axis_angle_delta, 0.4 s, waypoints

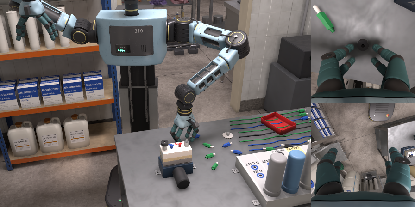R 363 -330 489, 0 0 -100, 0 100 0, 112, tips 19 -66 131, 19 66 131, -19 66 131, -19 -66 131. L 393 234 30, 0 0 -100, 54 -84 0, 40, tips 18 28 131, 19 -28 131, -19 -28 131, -19 28 131. Base. Camera 1599 171 908, -86 -4 -50, -3 100 -2

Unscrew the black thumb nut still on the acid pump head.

right position: -0.1 0.0 0.0; rotation: -0.19 -0.98 0.00 0.1; ring: 0.0 0.0 0.0
left position: 0.2 0.8 11.3; rotation: 0.00 0.01 -1.00 34.7; gripper: 3.9; thumb: 0.0 0.0 0.0; index: 0.0 0.2 0.0; middle: 0.0 0.0 0.0; ring: 0.0 0.0 0.0
base: 0.0 0.0 0.0
